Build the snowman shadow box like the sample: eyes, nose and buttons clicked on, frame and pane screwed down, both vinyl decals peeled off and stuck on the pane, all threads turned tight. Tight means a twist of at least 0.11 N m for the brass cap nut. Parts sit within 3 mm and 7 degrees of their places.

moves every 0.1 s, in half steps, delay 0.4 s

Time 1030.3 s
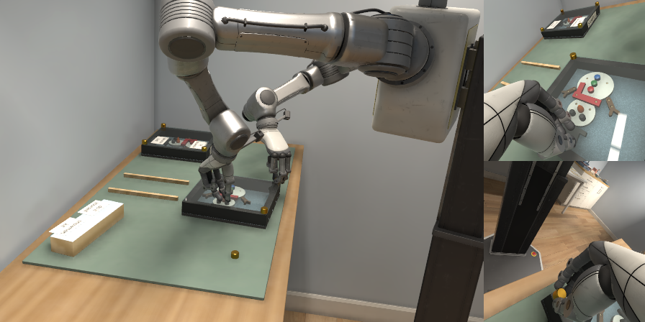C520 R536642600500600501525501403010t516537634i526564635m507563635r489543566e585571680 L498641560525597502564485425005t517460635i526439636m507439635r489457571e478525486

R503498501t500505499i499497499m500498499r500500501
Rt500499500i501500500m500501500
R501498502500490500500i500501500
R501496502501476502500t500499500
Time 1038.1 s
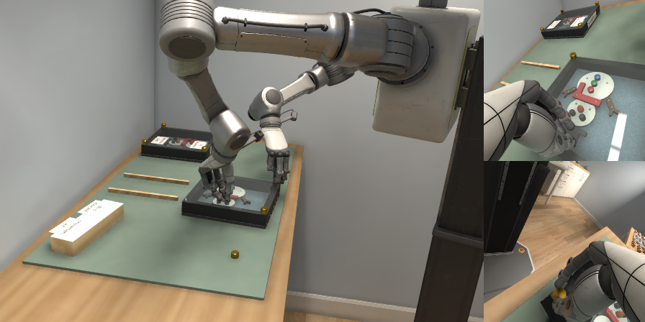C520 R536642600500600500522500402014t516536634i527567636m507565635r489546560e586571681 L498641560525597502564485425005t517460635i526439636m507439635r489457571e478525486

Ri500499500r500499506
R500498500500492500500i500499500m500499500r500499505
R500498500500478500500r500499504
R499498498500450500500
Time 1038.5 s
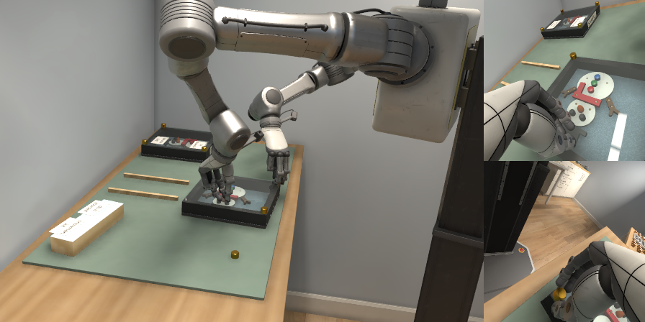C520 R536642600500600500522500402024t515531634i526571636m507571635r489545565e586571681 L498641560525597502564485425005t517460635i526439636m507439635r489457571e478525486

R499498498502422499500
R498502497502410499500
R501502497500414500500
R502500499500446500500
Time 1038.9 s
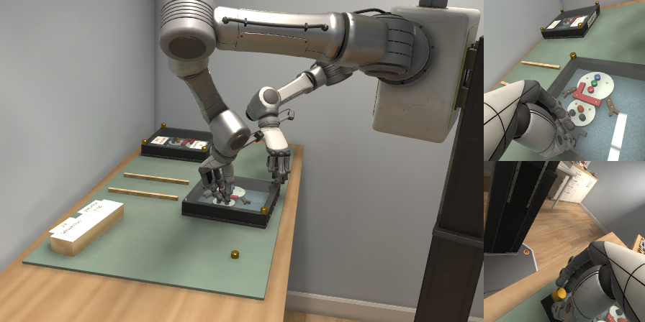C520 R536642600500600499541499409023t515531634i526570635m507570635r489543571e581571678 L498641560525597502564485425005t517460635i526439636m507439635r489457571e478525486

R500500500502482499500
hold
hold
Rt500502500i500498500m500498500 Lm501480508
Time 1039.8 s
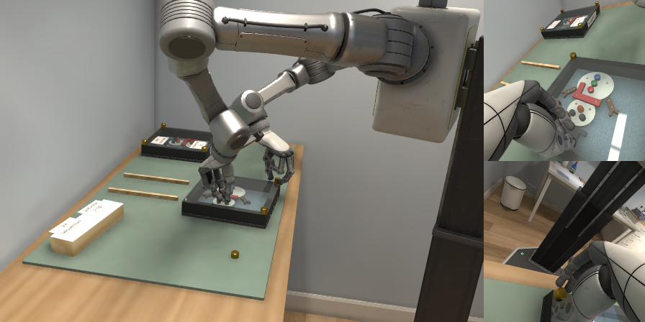C520 R536642600500600500584500446022t515532634i526569636m507569635r489543571e567568668 L498641560525597502564485425005t517460635i526439636m507439635r489457571e478525486

Rt500503499i499496499m500497499 Lm501480507
Rt501510497i499490498m499492497r500500498
Rt501517494i499487496m499488495r500500497
Rt501518493i498488496r500500497
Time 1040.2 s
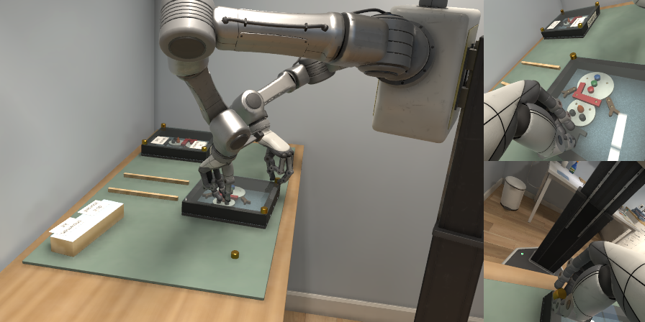C520 R536642600500600500584500446014t516537635i525567636m507566636r489543571e567568668 L498641560525597502564485425005t517460635i526439636m507439636r489457571e478524486

R500500500500504500500t502519493i498488496m500489496r500500497
R500500500500522500500t501519493r500500497
R501500502500542500500t501519494r500500497 Lm502480507
R499500503500562500500t501519493r500501497
R499500503500576500500t501519493m499490495r500501497
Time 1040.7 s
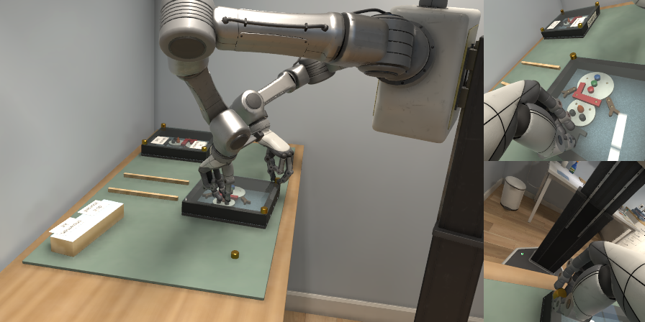C520 R536642600500600500584500445010t517538634i526564636m506564635r489543568e567568669 L498641560525597502564485425005t517460635i526439636m507439636r489457571e478525486

R501500502500578500500t501519493r500501497
R501500502498570501500t501519493r500501497e564514534
R501500502498544501500t501519493
Rt501519493r500501498 Lm501480507
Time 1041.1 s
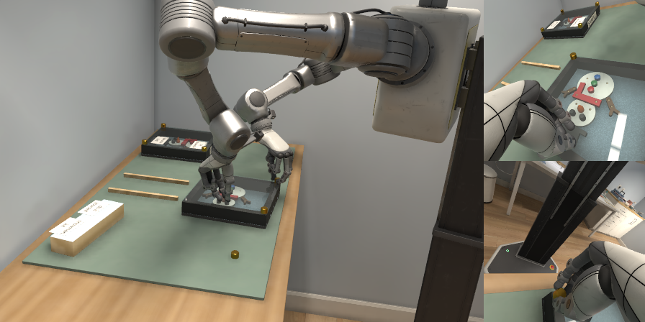C520 R536642600500600500559500419009t516538634i527564636m507563636r489544564e577570676 L498641560525597502564485425005t517460635i526439636m507439636r489457571e478524486

Rt501519493r500501499
Rt501519493r500501499
Rt501514495i497491497m500493497
R500498500t500505499i499497499m500498499 Lm501480506
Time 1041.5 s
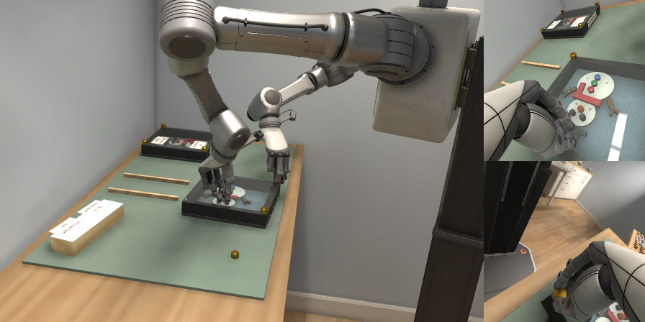C520 R536642600500600500522500402009t517538634i527563636m507563635r489545561e586572681 L498641560524597502565485425005t517460635i526439636m507439636r489457571e478525486

R502498499t500499500i500500499m500501500r500499500
Ri500500499
Rt500499500i500501500m500501500
hold
Rt500497500i500503500m500503500 Lm501481507
Rt499494500i499506500m500506500r500499504
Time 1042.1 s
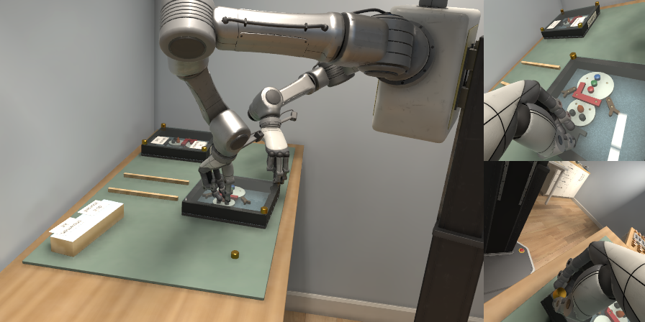C520 R536642600500600500522500402012t516537634i527565636m507564635r489546560e586572681 L498641560525597502564485425005t517460635i526439636m507438635r489457571e478525487

Rt499495500i499505500r500499506
Rt500497500i499502500m500503500r500499506
Rr500499506
R500498500500494500500r500499505 Lm501481508
R500496500500482500500i499499500
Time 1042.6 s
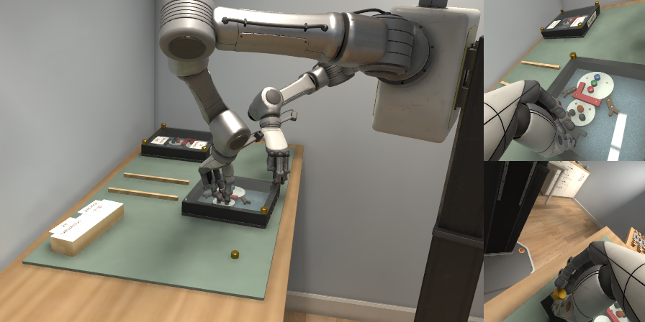C520 R536642600500600500522500402023t515531634i527571636m507570636r489544563e586572681 L498641560525597502564485425005t517460635i526439636m507438635r489457571e478525487

R499500498501450502500r500500502
R499502498501428502500
R499500498502450499500r500500501
R499500498502482499500
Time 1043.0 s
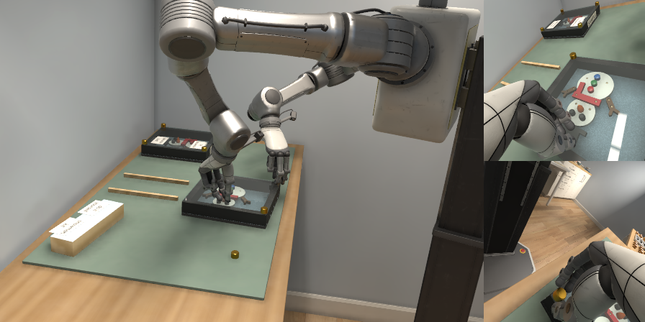C520 R536642600500600499528499404024t515531634i526570636m507571636r489543570e585572680 L498641560525597502564485425005t517460635i526439636m507439635r489457571e478525486

hold
hold
R501500502500500500500t500502500i500497500m500498500
Rt501505500i500493500m500495500
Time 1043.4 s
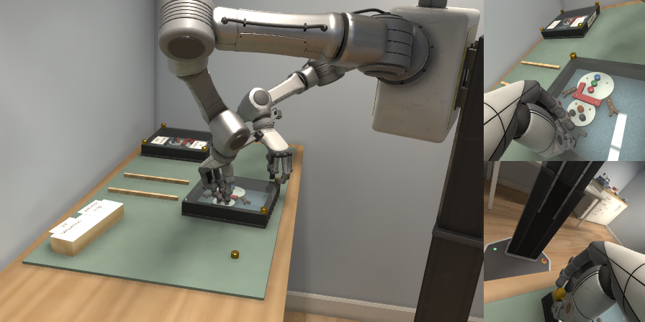C520 R536642600500600500559500419023t515531634i525570636m507571635r489543571e576571675 L498641560525597502564485425005t517460635i526439636m507439635r489457571e478525487

hold
Rt501504500i500498499m500495500
R500500500t501504500m500500499
Rt501504500m500501500
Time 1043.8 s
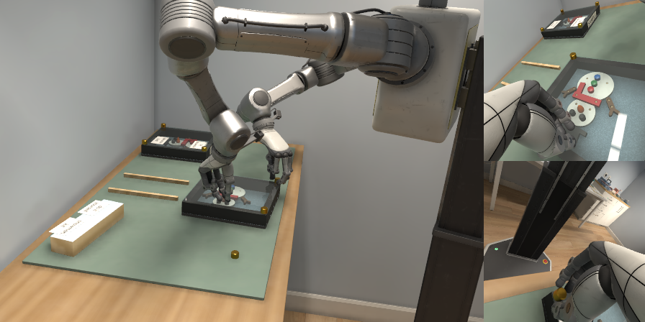C520 R536642600500600500559500419019t516533634i526567636m507569635r489543571e576571675 L498641560525597502564485425005t517460635i526439636m507439635r489457571e478525486

Rt500504499i499495499m500497499
Rt501515495i498489497m500491497r500501498
Rt502525489i497483494m499486494r500500497
Rt503528487i497482493m499486493r500500497
Rt503528487m499486494r500500497 Lm502481507
Rt503528488r500500497
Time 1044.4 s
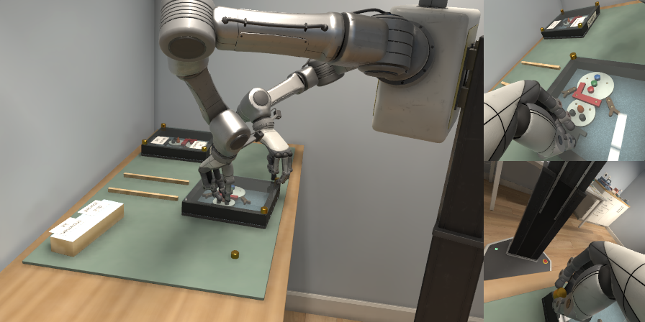C520 R536642600500600500559500419013t516537634i526566636m507566635r489543571e576571675 L498641560525597502564485425005t517460635i526439636m507439635r489457571e478525487

Rt502527488r500500497
Rt502528488m500488494r500500497
Rt502528488r500501497
Rt502528488r500501497 Lm501480507
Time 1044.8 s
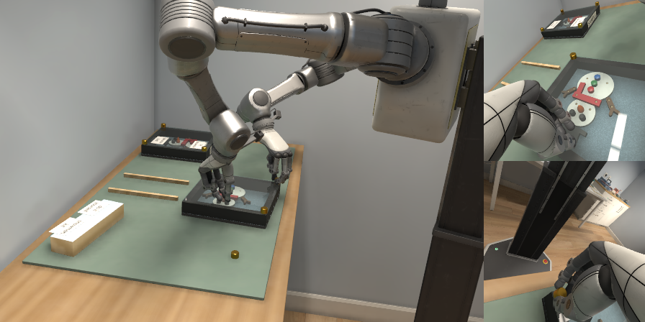C520 R536642600500600500559500419009t517539633i526565635m506563635r489544567e576571675 L498641560525597502564485425005t517460635i526439636m507439635r489457571e478525486

R502498499500502500500t502528487r500501497
R503498501500512500500t502528487r500501498
R501498502500522500500t502528487
R501498502500526500500t502528488r500502499
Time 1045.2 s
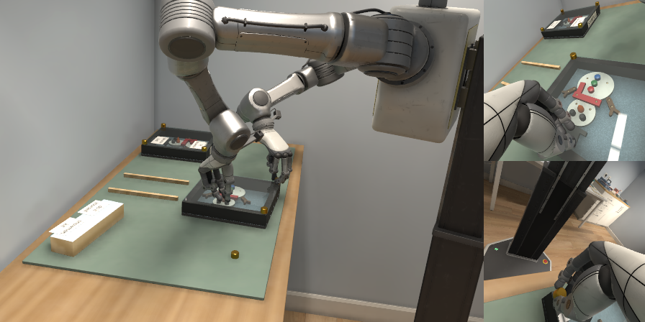C520 R536642600500600500559500419009t517539634i526565635m506563635r489544563e576571675 L498641560525597502564485425005t517460635i526439636m507439635r489457571e478525486

R503498501500528500500t502528488
R503498501500528500500t502528488i496482493 Lm501480507
R503498501500528500500t502528488
R502498499500528500500t502528488
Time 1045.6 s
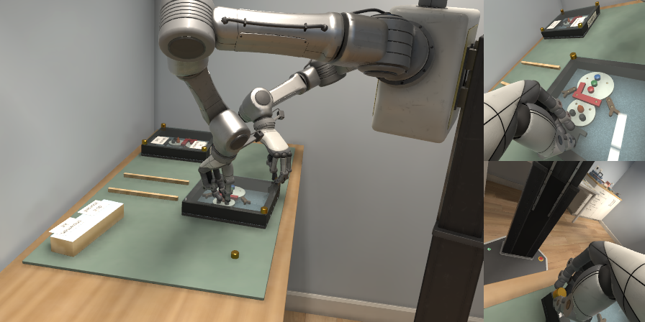C520 R536642600500600500548500412008t517539633i526565635m506562634r489546561e579571677 L498641560525597502564485425005t517460635i526439636m507439635r489457571e478525486

R500498500500526500500t502528488
R500498500500516500500t502528488i497484494
Rt502528488
Rt502528488
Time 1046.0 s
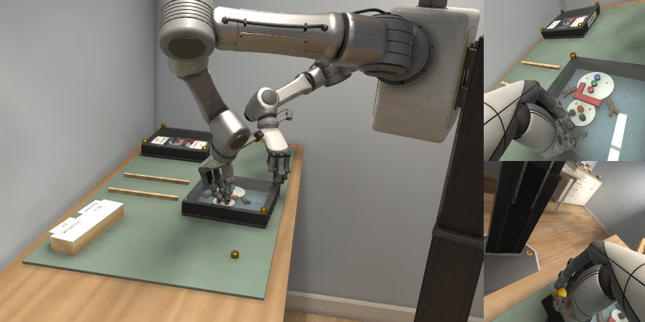C520 R536642600500600500528500404009t517539634i526564635m506563634r489547560e584572680 L498641560525597502564485425005t517460635i526439636m507439635r489457571e478525486

Rt502527488i496483493
Rt501527488
Rt501527488
Rt501527488i495483493
R502496499t501527488
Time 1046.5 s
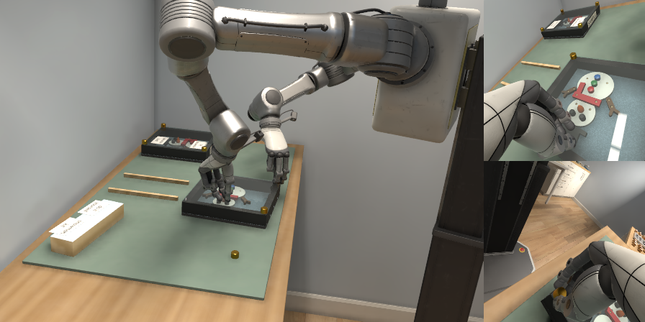C520 R536642600500600500522500402008t517539633i527564636m507562634r489547560e586572681 L498641560525597502564485425005t517460635i526439636m507439635r489457571e478525486

Rt501527488m500489495
Rt501527488
Rt501527488i496482493
Rt501527488
Rt500514495i498491497m500494498
Rt500499500i499500500m500499500
R502496499i500501500m500501500
hold
Rt500501499i500501499m500501499
Rt500500499m500501499
Rt499496500i499505500m500505500
Rt499494500m500506500r500498505
Ri499503500m500506500
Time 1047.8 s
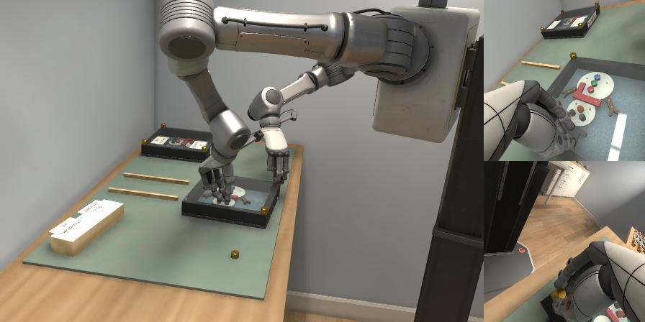C520 R536642600500600500522500402013t516536634i527566635m507565635r489547560e586572681 L498641560525597502564485425005t517460635i526439636m507439635r489457571e478525486

Rt500498501m500502501r500499506
R502498499500496500500r500499506
R502498499500490500500r500499505
R499498498500468500500r500499504
R499502498500436500500r500499502
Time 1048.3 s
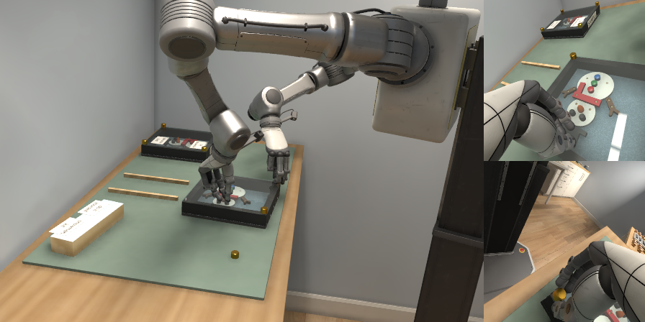C520 R536642600500600500522500402024t515531634i526571635m507571635r489545565e586572681 L498641560525597502564485425005t517460635i526439636m507439635r489457571e478525486

R499502498500436500500
R499500498500466500500
hold
hold
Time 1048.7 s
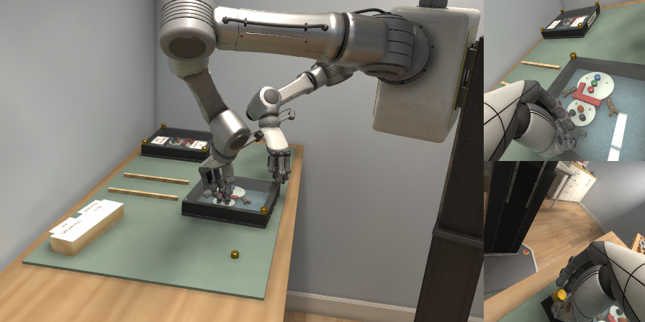C520 R536642600500600500539500408023t515531635i526570635m507571636r489544571e580571677 L498641560525597502564485425005t517460635i526439636m507439635r489457571e478525486

hold
hold
hold
R498500501
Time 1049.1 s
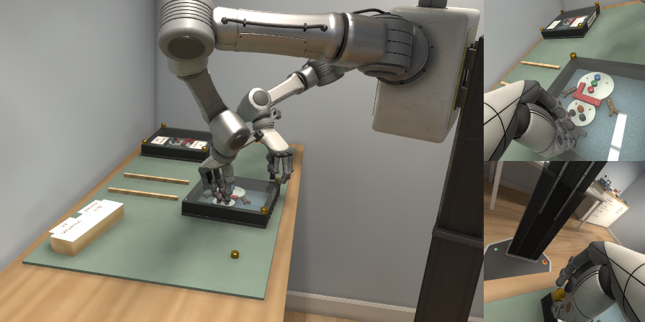C520 R536642600500600499559499419023t515531635i526570635m507571636r489543571e576571675 L498641560525597502564485425005t517460635i526439636m507439635r489457571e478525486

hold
R500500500
hold
hold
Rt501504500i500497500m500496500
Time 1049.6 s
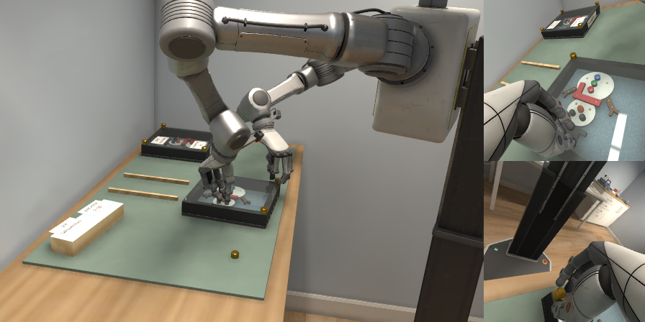C520 R536642600500600499559500419023t515531635i526570635m507570636r489543571e576571675 L498641560525597502564485425005t517460635i526439636m507439635r489457571e478525486

Rt501506500i500496500m500494500
Ri500496500
Rt501505500i500495500m500500499
Rt501505500i499500500m500502500
Rt500506498i499497499m500496499
Rt502516494i498492497m500490497r500500497
Rt501516493i499490497
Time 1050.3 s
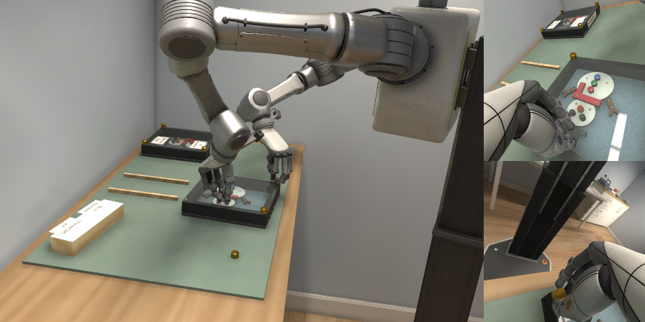C520 R536642600500600499559500419014t516537635i526567636m507566635r489543571e576571675 L498641560525597502564485425005t517460635i526439636m507439635r489457571e478525486

Rt501518493m500491496r500500497
Rt502520492i498489496m499491496r500500497
Rt502520492r500500497
Rt502520492r500500497
Rt501520493r500501497
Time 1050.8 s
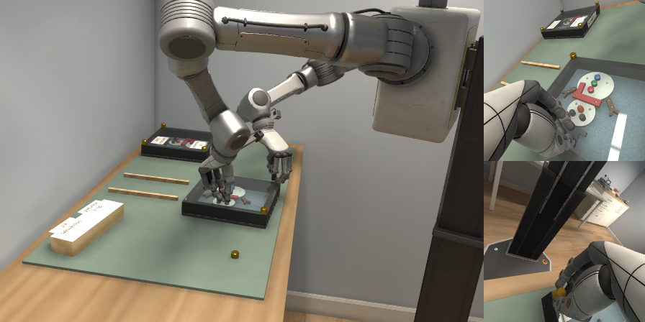C520 R536642600500600499559500419010t517539634i526566635m507563635r489543568e576571675 L498641560525597502564485425005t517460635i526439636m507439635r489457571e478525486

Rt501520493r500501497
R503498501500506500500t501520493r500501497
R503498501500518500500t501520493m500493497r500501497
R503500501500524500500t501521491i498488496m500492496
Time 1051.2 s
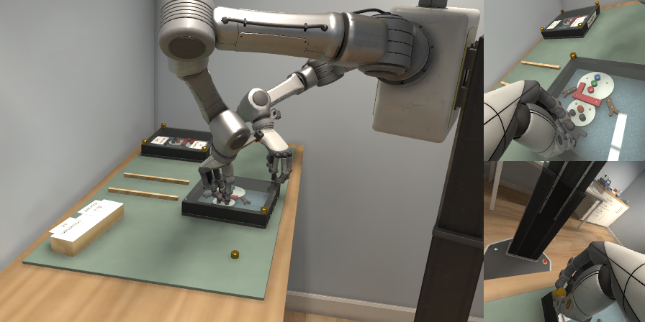C520 R536642600500600499559500419009t517539634i525566635m506562635r489544565e576571675 L498641560525597502564485425005t517460635i526439636m507439635r489457571e478525486

R503500501500526500500t502524490i498487496m500492496r500501499
R503498501500528500500t502527488i498486495m500490495r500502499
R503498501500528500500t502528488i497485495m500489495
R503498501500528500500t502528487i497485494
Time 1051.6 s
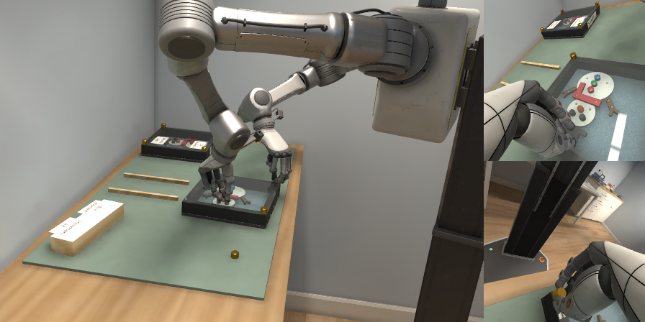C520 R536642600500600500550500413009t517539634i526566635m506562634r489545561e579571676 L498641560525597502564485425005t517460635i526439636m507439635r489457571e478525486

R504498500500528500500t502528488m500492496
R504498500500522500500t502528488i497484494
R504498500500512500500t502528487
Rt502528487
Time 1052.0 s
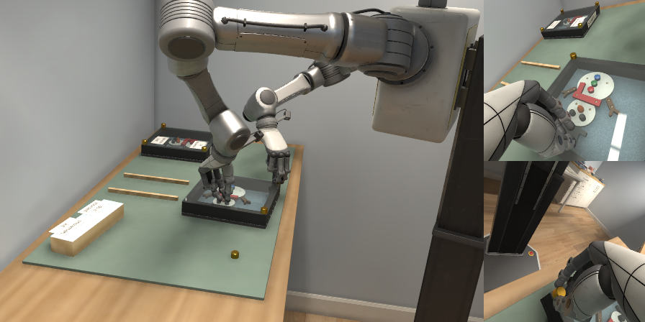C520 R535642600500600500531500405008t517539634i526566635m507560634r489547560e583572679 L498641560525597502564485425005t517460635i526439636m507439635r489457571e478525486

Rt502528487
Rt502528488m499491496
Rt501514495i498492497m500495498 L503508498t500503500i500498500m501476506
R503496498t500499500i500499500m501500500 L503498498t499506500i500494500m501472505
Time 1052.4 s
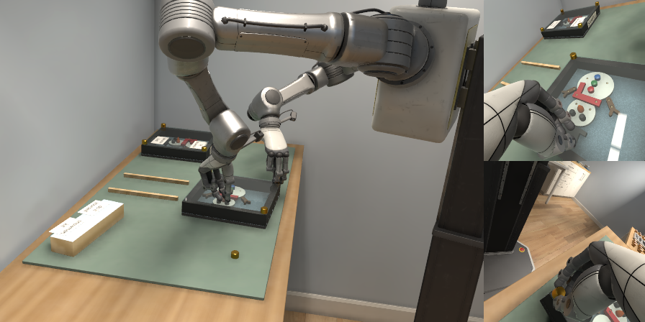C520 R536642600500600500522500402008t517540634i527566635m507561634r489547560e586572681 L498641560525597502564485425005t517460635i526439636m507439635r489457571e478525486

R503490498i500501500m500501500 L502478499t499509500i500491500m501468504
R503482501 L502454499t498510500i500490500m500470501
R503470501t500501500i500501500m500501500 L508454486500492500500m500492498
R504460500t500499500i500501500m500501500 L515480461499476503500m499514497
R503466498t499494500i499505500m500506500r500498504 L518504436499458505500m499520498e512540437
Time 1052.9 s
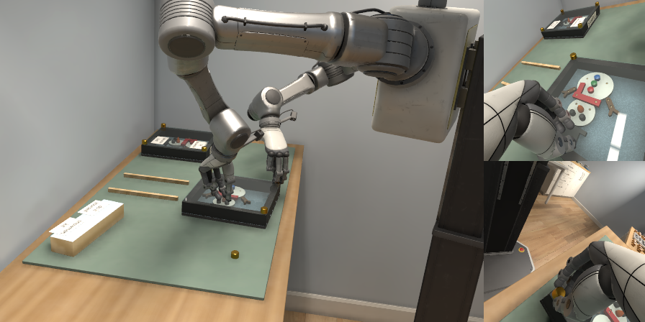C520 R536642600500600500521500402011t516537634i528567636m507562635r489547560e586571681 L498639560525597502564485425024t516465635i526433636m508417640r489457571e478522486

R501484497t499491500i499507500m500509501r500499505 L518514420497440511500m500516498e513558439
Ri499505500m500508501r500499506 L520518419495430512500
Ri499502500m500505501r500499506 L520520423493426511500
Ri499499500r500499505 L522520427492424510500
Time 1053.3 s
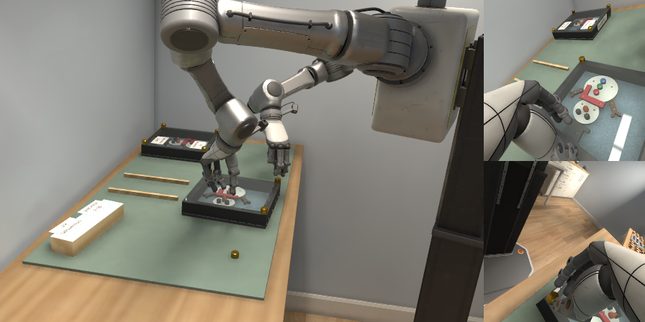C520 R536635600500600500521500402014t516536634i527569635m507564634r489547561e586568683 L500634552522597506577486438033t515472635i526427636m507419637r489457571e481522476

Rr500498504 L523520429490422511500
Rr500499503 L520522428489424509500
L519522426487424505500e506562510
L519520426486430504500
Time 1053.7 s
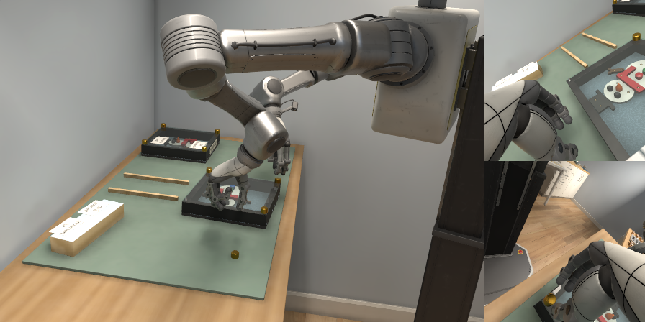C520 R536634600500600500521500402027t515529634i526573635m507572635r489545569e585568683 L503638535510599511599491488030t515472635i526427636m507426636r489457571e483537468

L519516433488440503500
L515512443489454502500
L511506455494468501500
L509504472496482500500
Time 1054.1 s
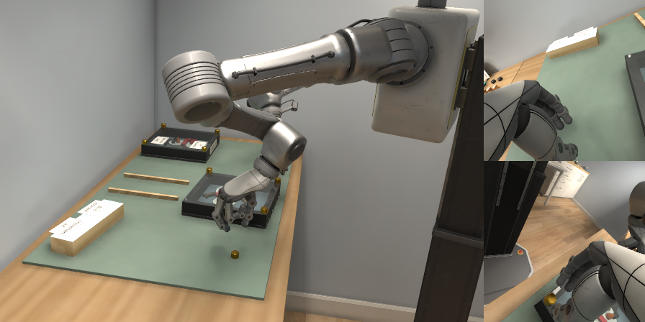C520 R536634600500600500521500402027t515529634i526572635m507572635r489544571e585567683 L506643519501600505590497544030t515472635i526427636m507426636r489457571e485551468

L506502487497492499500
hold
hold
hold
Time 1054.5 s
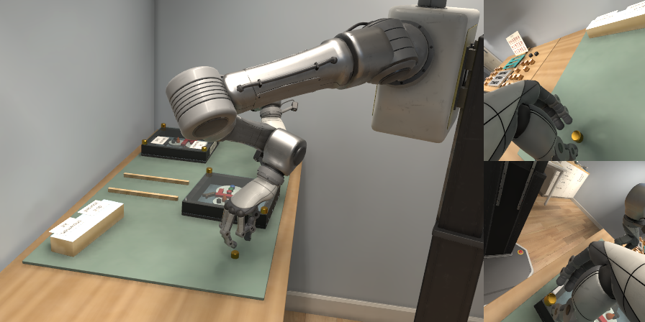C520 R536634600500600500521500402027t515529634i526572635m507572635r489544571e585567683 L509645508500600501576500565030t515472635i526427636m507426636r489457571e488555464

hold
R504498500
L501500502
hold
R503498501
hold
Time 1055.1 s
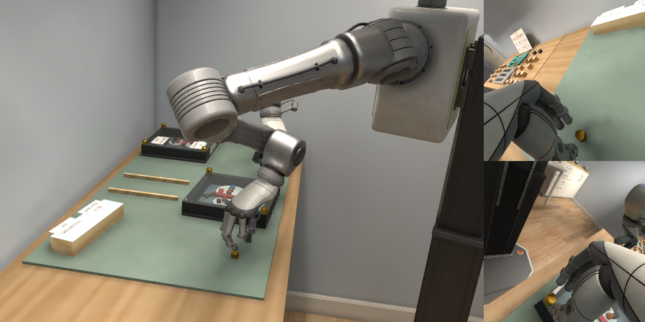C520 R536634600500600500521500402027t515529634i526572635m507572635r489544571e585567683 L509645508500600500575500566030t515472635i526427636m507426636r489457571e488555464

hold
L492518502
L484536505
L489534504
L498526501
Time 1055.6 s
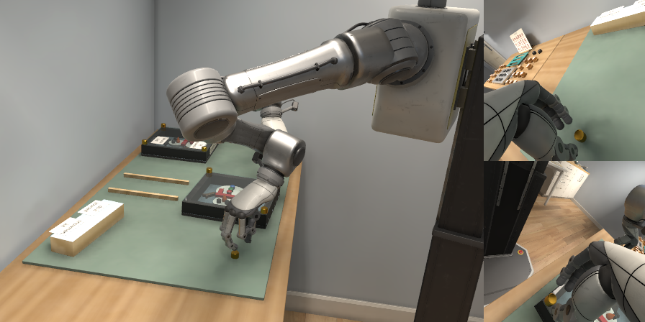C520 R536634600500600500521500402027t515529634i526572635m507572635r489544571e586567683 L509645508500600500575500566030t515472635i526427636m507426636r489457571e488555464

L503516501
L503508501
hold
hold
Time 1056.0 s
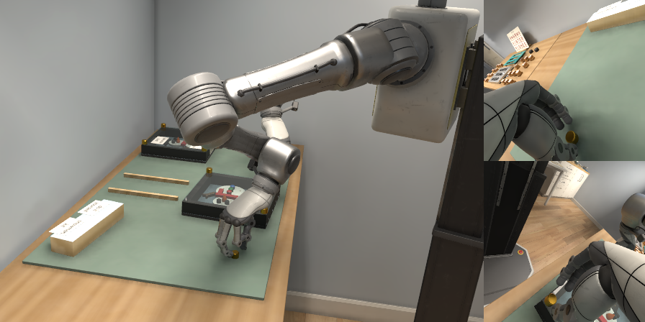C520 R536634600500600500521500402027t515529634i526572635m507572635r489544571e586567683 L506651509500600500575500566030t515472635i526427636m507426636r489457571e488558465

Lt500501500m499500500
hold
Lt500498500i500503500m500502500
Lt501495500i500506500m500505500
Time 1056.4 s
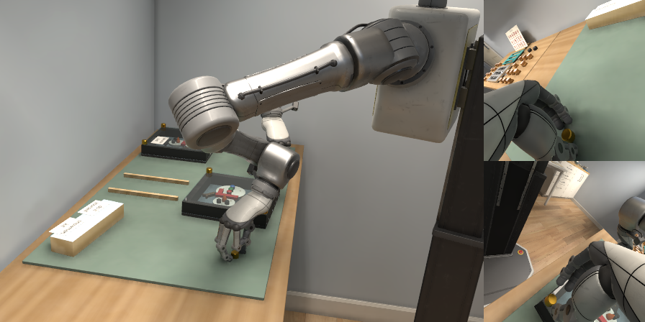C520 R536634600500600500521500402027t515529634i526572635m507572635r489544571e586567683 L506653509500600500575500566029t515472634i526427636m507426636r489457571e488559465

Lm500505500
Lt501494500i500506500m500506500
Lt501493500i500506500m500505500
Li500506500m500506500
Lt501492499i500506499m500506499
Lt502490499i500506500m500506500
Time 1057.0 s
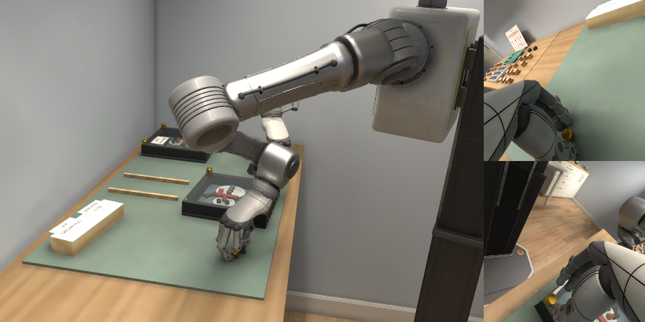C520 R536634600500600500521500402027t515529634i526572635m507572635r489544571e586567683 L506653509500600500575500566023t515471635i526432636m507431636r489457571e488559465

Li500506500m500505500
Lt501494499i500501500m500501500
Lt502487496i499503498m500503498r500500499
Lt502480494i498506497m500506496r500500497
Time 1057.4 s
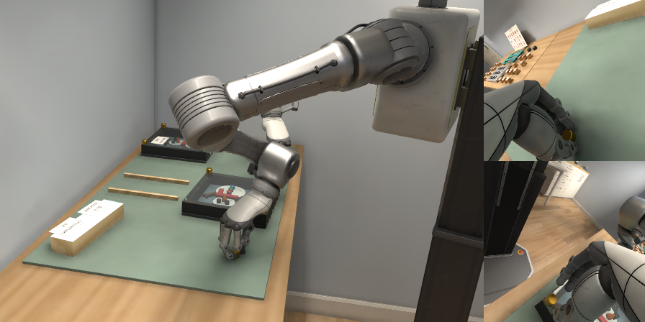C520 R536634601500600500521500402027t515529634i526572635m507572635r489544571e586567683 L507653509500600501575499566014t515469635i526439635m507438635r489457571e488559465

Lt503476492i498509496m499509495
Lt502478492r500500497
Lt502477493i497510496m499509496r500500497
Lt502478493i497510496r500500497
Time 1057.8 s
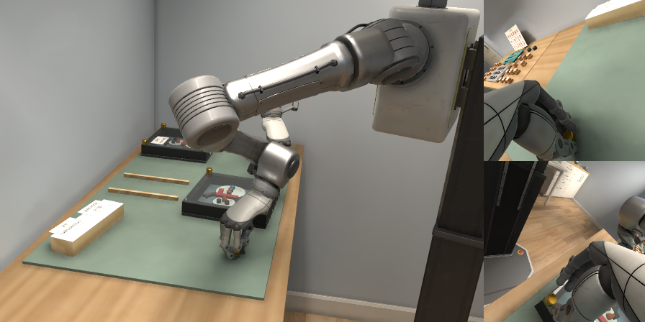C520 R536634600500600500521500402027t515529634i526572635m507572635r489544571e586567683 L506653509500600501575499566011t516467635i526440636m507439636r489457571e488559465

Lt502479493r500500497
R502498499t500501500i500498500m500498500 Lt502478493r500500497
R500492500t501504500i500495500m500495500 L500496500t502478493r500499497
R497486499500498500500t501507500i500492500m500491500 L498490504t502478493r500499497
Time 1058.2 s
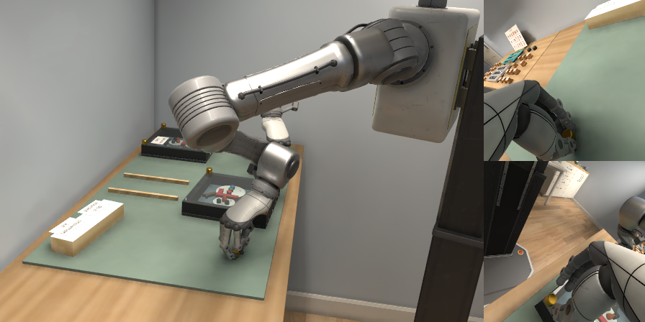C520 R536634600500600500521500402027t515529634i526572635m507572635r489544571e586567683 L506653509500600501575499566009t516465635i526440635m506439635r489457567e488559465

R495484499500484500500t502510501i500495500m500495500 L496486509498492501500t502479493
R490484499502468499500t500503501i500495500m500495500 L493484516498482501500t502479493r500499498
R486488499503448498500t500503500i500495500m500496500 L485480525500460500500t501479493
R483492498503430498500t500504498i500498499m500497499 L478478534500438500500t501479493r499498499e487500533
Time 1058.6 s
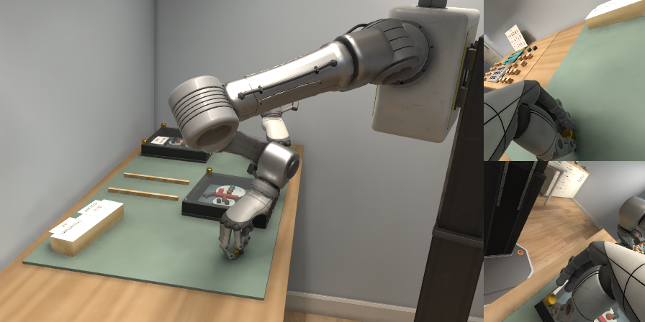C520 R536633601500600500522500402022t515531634i526569635m507569635r489544571e585567683 L506652509500600500575500566009t516465635i526440635m506439635r489456563e488558465

R480494498504422500500t502518494i499492497m500492496r500500498 L476482535500426500500t501479493e481490546
R482496497504420500500t500501500i500499500m500499500r500499500 L476482537500420500500t501479493e481484546
R485496497507422500500t500508497i499494499m500495498r500500499 L479482535500420500500t501479493e487488533
R487498498507420500500t500509496i499494498m499495498r500500497 L481482534500420500500t501479494e490490527
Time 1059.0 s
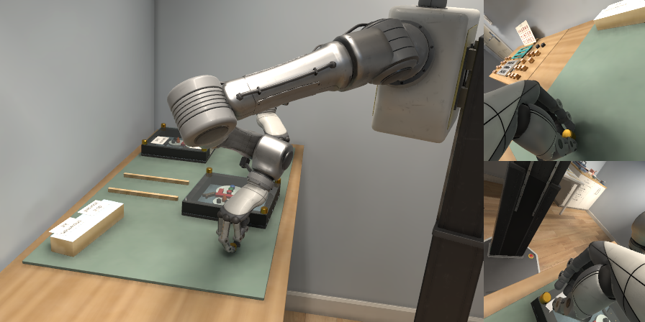C520 R533631600500600501550501414009t516537634i526562636m507562635r489544571e573564676 L503649514500600500558500581009t516465635i526440635m506439635r489455561e486559470

R488500500505420501500t499498501i500501500m500501501r500500501 L480486533503420501500t501479494e496500514
R488500500506420503500t499493503i501503501m500505502 L480486533503420501500t501479493e503510501
R488500500505422504500 L482488529500420500500t501479493m500510495e506516494
R488500500505422504500i500502501 L482488529500420500500t501479493e507514492
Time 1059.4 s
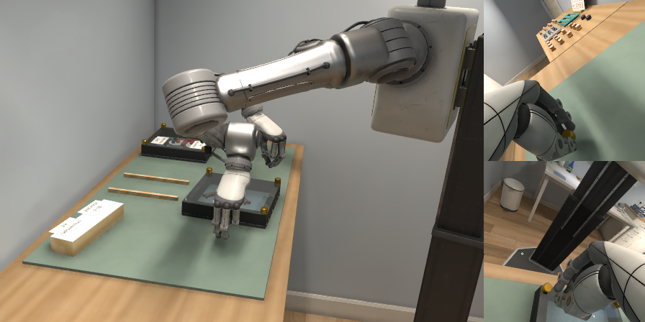C520 R528630600499600504590503457000t518546632i525558634m507558633r489543571e558559663 L498645521500600499501501600009t516465635i526440635m506439635r489454561e483556478

R488502500505420504500e463460457 L482488529503420501500t501479493
R488502500503420505500e464444458 L482488529503420501500t500479493
R489502502503422505500e472446468 L484490528500420500500t500479493
R490500503503422505500 L484490528501420502500t500479493
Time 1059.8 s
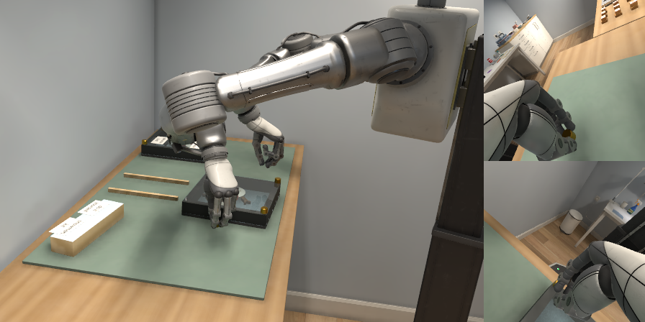C520 R525630600494600505598505517004t517541634i526560635m507561635r489543572e548553653 L493643529500600499443500582009t516465635i526440636m507439635r488454561e484559477

R490502503500422504500 L484492528501420502500t500479493
R489500502500422504500 L482490529503420501500t500479493e519518468
R489502502500422504500 L482490529503420501500t500479493
R489502502499424505500 L482492529501420502500t500479493
